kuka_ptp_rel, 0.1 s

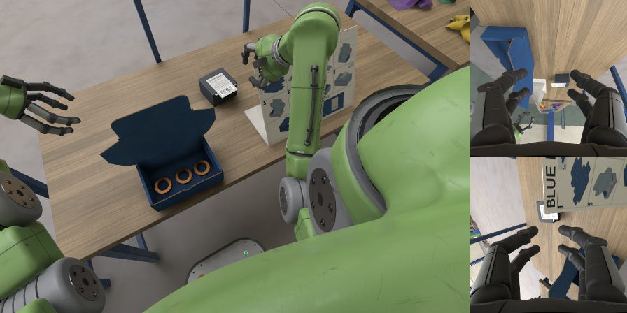R joints 25 -33 84 90 63 -129 -150, 498 -319 1113, 65 0 -76, -76 0 -65, 32, tips 18 -24 146, 18 24 147, -18 24 147, -18 -24 147. L joints 12 34 59 18 102 -153 -113, 620 172 1081, -2 -58 -82, 100 0 -2, 68, tips 18 42 147, 18 -42 147, -18 -42 147, -18 42 147. Torso joints 725. Base. Camera 86 -31 1552, 40 -22 -89, -48 -88 0

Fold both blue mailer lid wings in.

R: PTP_REL {A1 -0.02, A2 0.13, A3 -0.05, A4 -0.13, A5 -0.04, A6 0.04, A7 -0.03}
R: GRIP(32.0)
L: PTP_REL {A1 -0.03, A2 0.15, A3 -0.23, A4 0.03, A5 -0.09, A6 0.08, A7 -0.07}
L: GRIP(68.3)
SET_base({forward -23.9, left -4.0, turn_left 0.05})
